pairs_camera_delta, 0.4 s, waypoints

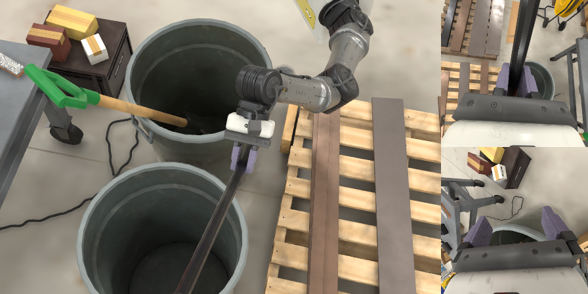R -129 -591 2109, -52 25 81, 81 -16 57, 94. L 46 38 1255, -19 97 15, -97 -22 15, 22. Base. Camera 2274, -3 -48 -88

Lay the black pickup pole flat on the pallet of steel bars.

R: position x=-1 y=+0 z=-1 rotation rx=+0.0 ry=+0.0 rz=+0.0 | L: position x=+70 y=+80 z=+104 rotation rx=+2.9 ry=+0.8 rz=-0.4 grip=-21 | base forward=+0 left=+0 turn_left=+0.0
